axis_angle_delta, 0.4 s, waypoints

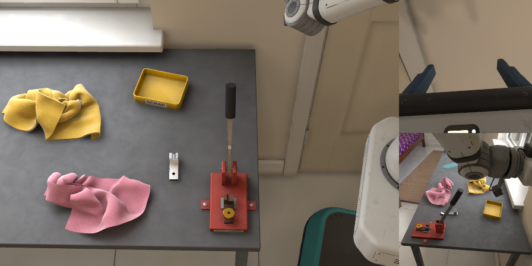R 439 -308 445, 35 -94 -7, 94 34 3, 110. Camera 325 853 1426, 15 -54 -83, -97 -24 -2

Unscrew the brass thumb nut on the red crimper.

position: 0.2 0.5 -1.3; rotation: 0.84 -0.48 -0.25 4.0
